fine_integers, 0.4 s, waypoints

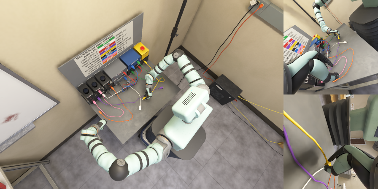R 372 -43 50, 18 54 -82, -95 31 0, 3, tips 13 28 104, 14 50 105, 5 37 56. L 414 369 238, 0 0 -100, -26 97 0, 12, tips 13 -22 104, 13 -57 105, 5 -36 62. Base. Camera 161 348 1304, 19 -29 -94, -74 -67 6
37230,-4259,4966,-15279,21086,4794,264,1273,2788,10386,1351,4971,10536,518,3654,5633,41408,36910,23797,-4075,31142,17,1217,1298,-2202,10434,1283,-5731,10547,503,-3627,6228,0,0,0

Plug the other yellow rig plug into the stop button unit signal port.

39100,-10651,10668,-11304,23061,3612,0,1369,4083,9990,1522,3634,10004,522,3763,5309,41367,36860,23826,-4077,31136,23,1208,1294,-2212,10434,1251,-5724,10543,495,-3637,6249,21,-9,1
